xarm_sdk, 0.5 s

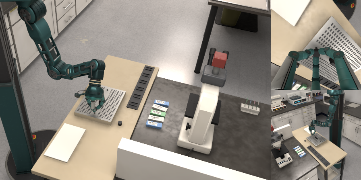R 347 -258 962, 0 0 -100, 32 95 0, 15, tips 0 -14 152, 15 9 152, -14 8 151. Base. Camera 220 -1412 2136, 21 72 -66, 97 -21 8
arm.set_servo_cartesian([346.6, -258.0, 962.3, 179.9, 0.1, 161.1])
arm.set_gripper_position(88)
arm.move_thumb(0.0, -14.1, 151.8)
arm.move_index(15.3, 8.8, 151.7)
arm.move_middle(-14.0, 8.1, 151.5)
base.move(0.0, 0.0, 0.0)

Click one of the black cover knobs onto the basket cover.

arm.set_servo_cartesian([345.4, -258.8, 957.7, 180.2, -0.2, 161.1])
arm.set_gripper_position(3)
arm.move_thumb(0.0, 2.1, 142.8)
arm.move_index(-6.7, -4.2, 137.6)
arm.move_middle(7.0, -1.9, 138.5)
